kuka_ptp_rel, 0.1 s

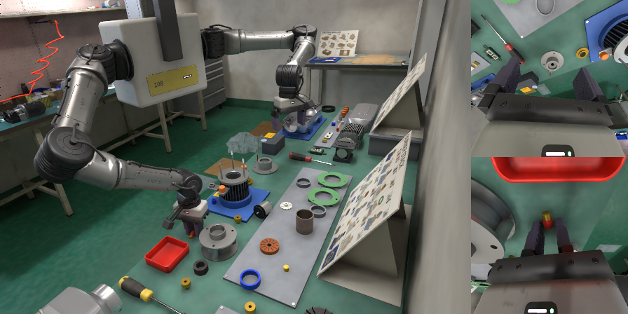R joints 66 40 -118 110 53 -59 150, 360 -191 8, 0 0 -100, -90 -43 0, 24. L joints 87 58 -104 126 78 -77 47, 401 251 232, 0 0 -100, -38 -92 0, 94. Torso joints 453. Base. Camera 1029 -589 637, -66 60 -45, 70 71 -8

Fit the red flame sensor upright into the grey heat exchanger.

R: PTP_REL {A1 -0.03, A2 0.04, A3 -0.01, A4 0.08, A5 -0.10, A6 -0.04, A7 0.08}
R: GRIP(0.0)
